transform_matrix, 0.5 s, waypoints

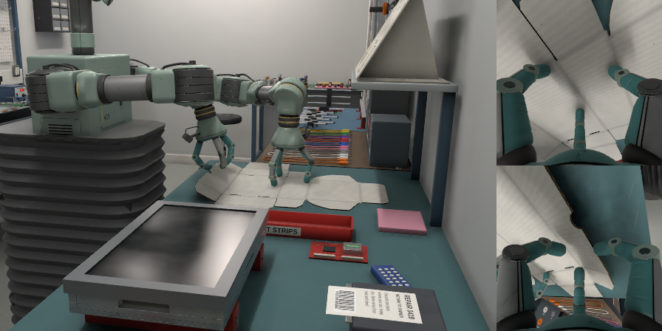R 405 50 37, 28 0 -96, -47 87 -14, 44, tips 0 -30 133, 27 16 133, -25 15 133. L 598 58 16, -1 0 -100, 100 0 -1, 99, tips 0 57 146, 50 -27 145, -52 -28 146. Base. Camera 755 -1368 404, -18 95 -24, 98 19 1
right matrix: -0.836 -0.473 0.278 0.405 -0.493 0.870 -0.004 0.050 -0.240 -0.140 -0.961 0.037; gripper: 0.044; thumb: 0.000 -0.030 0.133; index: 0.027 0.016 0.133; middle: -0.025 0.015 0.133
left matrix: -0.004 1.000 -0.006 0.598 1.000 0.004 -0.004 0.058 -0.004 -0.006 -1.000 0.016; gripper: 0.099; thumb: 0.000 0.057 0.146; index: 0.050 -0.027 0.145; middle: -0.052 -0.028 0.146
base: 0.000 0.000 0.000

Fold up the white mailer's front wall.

right matrix: -0.810 -0.458 0.367 0.467 -0.495 0.869 -0.006 0.050 -0.316 -0.186 -0.930 0.076; gripper: 0.042; index: 0.024 0.013 0.132
left matrix: -0.002 1.000 -0.017 0.594 1.000 0.002 -0.004 0.058 -0.004 -0.017 -1.000 -0.005; gripper: 0.084; thumb: 0.000 0.055 0.147; index: 0.047 -0.027 0.147; middle: -0.049 -0.028 0.146
